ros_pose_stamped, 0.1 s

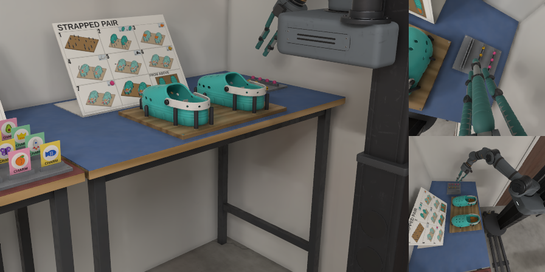R 635 -337 155, 54 11 -84, 79 -41 45, 29. Base. Camera -588 1031 449, 71 -63 -32, -66 -75 0
pose: {position: {x: 0.6348, y: -0.3365, z: 0.1547}, orientation: {x: 0.797, y: 0.531, z: 0.266, w: 0.106}}
gripper: {position: 0.0287}
base: {forward: 0.0000, left: 0.0000, turn_left: 0.000}

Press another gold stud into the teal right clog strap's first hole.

pose: {position: {x: 0.6515, y: -0.3495, z: 0.1297}, orientation: {x: 0.874, y: 0.381, z: 0.287, w: 0.098}}
